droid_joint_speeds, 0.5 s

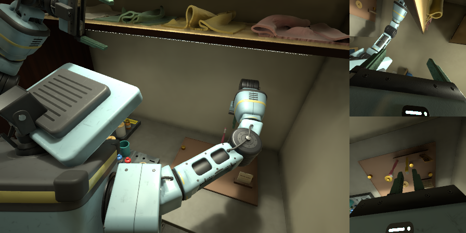R joints 126 66 -84 53 84 -105 7, 503 -642 196, 0 0 -100, -35 -94 0, 24. L joints 143 2 -44 66 -55 72 -102, 355 -129 647, -22 -92 -32, -4 -31 95, 110. Torso joints 415. Base. Camera -203 -317 734, 82 -2 -57, 0 -100 3

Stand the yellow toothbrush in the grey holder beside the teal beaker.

[-0.01, 0.03, -0.14, 0.06, 0.09, 0.12, 0.04, 0.78, 0.01, 0.00, 0.00, -0.01, 0.00, 0.00, 0.00, 0.00, -0.001, 0.000, 0.000, 0.000]
